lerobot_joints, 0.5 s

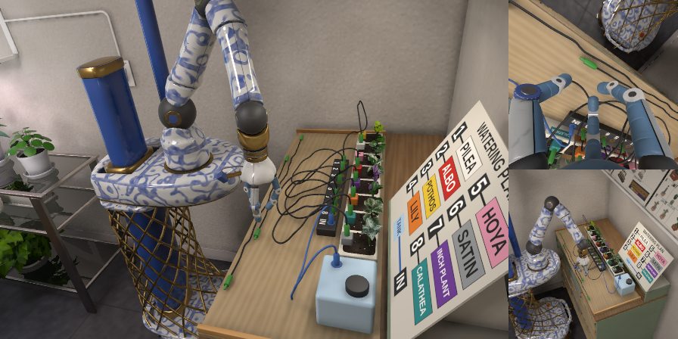R joints -14 26 -50 130 33 39 -153, 353 -171 98, -1 1 -100, -4 100 1, 35, tips 0 -44 147, 14 8 147, -13 8 147. Torso joints 582. Base. Camera 622 -910 661, -31 81 -50, 95 29 -11
{"j1.pos": -13.6, "j2.pos": 25.7, "j3.pos": -50.5, "j4.pos": 129.7, "j5.pos": 32.7, "j6.pos": 38.7, "j7.pos": -153.0, "grip.pos": 24, "thumb_x.pos": 0.0, "thumb_y.pos": -44.4, "thumb_z.pos": 146.9, "index_x.pos": 13.8, "index_y.pos": 7.7, "index_z.pos": 146.6, "middle_x.pos": -13.4, "middle_y.pos": 7.9, "middle_z.pos": 146.9, "t1.pos": 581.6, "forward.pos": 0.0, "left.pos": 0.0, "turn_left.pos": 0.0}

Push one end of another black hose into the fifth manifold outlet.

{"j1.pos": -9.7, "j2.pos": 27.8, "j3.pos": -45.8, "j4.pos": 134.5, "j5.pos": 39.5, "j6.pos": 32.2, "j7.pos": -158.0, "grip.pos": 24, "thumb_x.pos": 0.0, "thumb_y.pos": -44.6, "thumb_z.pos": 146.9, "index_x.pos": 13.9, "index_y.pos": 8.3, "index_z.pos": 146.4, "middle_x.pos": -13.5, "middle_y.pos": 7.2, "middle_z.pos": 146.6, "t1.pos": 582.6, "forward.pos": 0.0, "left.pos": 0.0, "turn_left.pos": 0.0}
